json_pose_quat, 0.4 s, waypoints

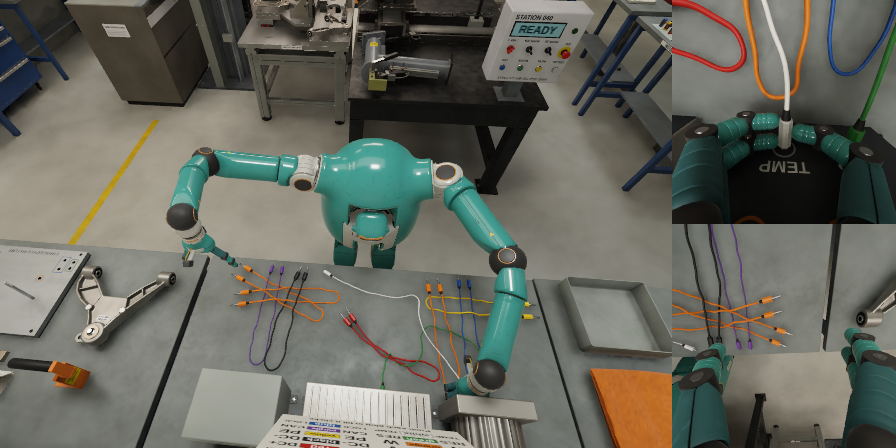R 343 -503 1083, -1 0 -100, 0 -100 0, 126, tips 0 -75 146, 12 74 147, -12 74 147. L 628 296 866, 7 0 -100, -1 100 0, 11, tips 0 16 130, 12 -12 130, -12 -13 130. Base. Camera 824 -68 1972, -60 -5 -80, -8 100 0
{"right": {"position": [0.343, -0.503, 1.083], "rotation": [0.002, 1.000, 0.000, -0.005], "gripper": 0.126, "thumb": [0.000, -0.075, 0.146], "index": [0.012, 0.074, 0.147], "middle": [-0.012, 0.074, 0.147]}, "left": {"position": [0.628, 0.296, 0.866], "rotation": [0.035, -0.003, 0.999, 0.001], "gripper": 0.011, "thumb": [0.000, 0.016, 0.130], "index": [0.012, -0.012, 0.130], "middle": [-0.012, -0.013, 0.130]}, "base": [0.000, 0.000, 0.000]}

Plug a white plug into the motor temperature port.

{"left": {"position": [0.622, 0.298, 0.868], "rotation": [0.053, 0.008, 0.999, 0.001], "gripper": 0.017, "thumb": [0.000, 0.018, 0.130], "index": [0.012, -0.015, 0.130], "middle": [-0.012, -0.017, 0.130]}}
